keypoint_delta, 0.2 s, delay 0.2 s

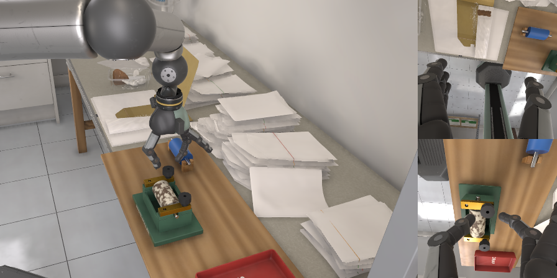R -61 586 839, 0 100 -1, 84 1 55, 40, tips 0 -30 145, 23 103 129, 0 27 146, -23 103 129. L -217 406 1177, 0 100 0, 48 0 -88, 126, tips 0 76 145, 23 -74 147, 0 -74 147, -23 -74 147. Base. Camera 726, 3 53 85, 100 -6 0

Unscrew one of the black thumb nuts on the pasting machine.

R501502501497500503501500496t500500500i500499500m500500500r500499500 L500500500 B500500500
